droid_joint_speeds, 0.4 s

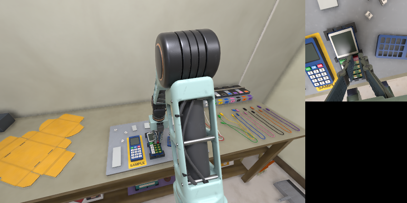R joints -4 23 -10 120 6 37 -7, 437 -32 62, 0 0 -100, -4 -100 0, 15. Torso joints 388. Base. Camera 5 113 659, 79 -21 -57, -25 -97 0

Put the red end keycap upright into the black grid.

[0.00, 0.01, 0.00, 0.00, 0.00, -0.01, 0.00, 0.78, 0.000, 0.000, 0.000, 0.000]
